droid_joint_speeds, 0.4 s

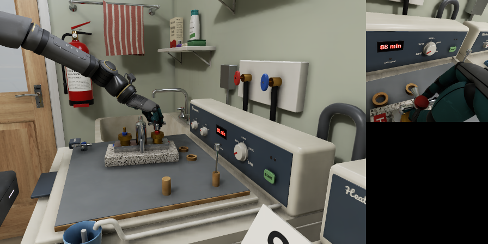R joints -40 23 -18 97 -46 35 122, 586 155 128, 40 29 -87, 59 -81 0, 9, tips 14 24 104, 13 52 105, 5 38 52. Torso joints 579. Base. Camera 414 -615 335, 31 92 -25, 95 -32 0

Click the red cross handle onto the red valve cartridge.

[0.01, 0.04, 0.00, 0.00, 0.00, -0.02, 0.01, 1.00, 0.001, 0.030, -0.019, 0.005, -0.028, -0.020, 0.000, 0.000, 0.003, -0.001, 0.000, 0.000, 0.000]
